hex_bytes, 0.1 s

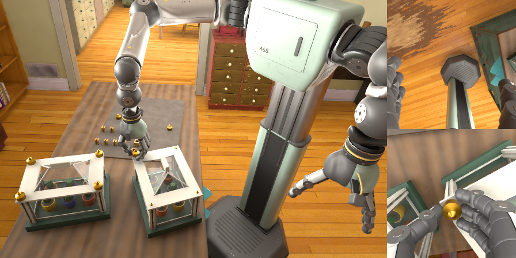R -163 678 721, 2 100 0, 100 -2 -9, 20, tips 0 -19 146, 23 14 146, 0 19 147, -23 13 146. L 321 469 364, 0 100 0, -91 0 41, 126, tips 0 76 145, 23 -74 147, 0 -74 147, -23 -74 147. Base. Camera 847, 4 61 79, 100 -6 0

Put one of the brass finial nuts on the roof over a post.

8047FA8018017F5A94F608007EC802800810800800800800800800800800800800800800800000800800800800800800800800800800800800800800800
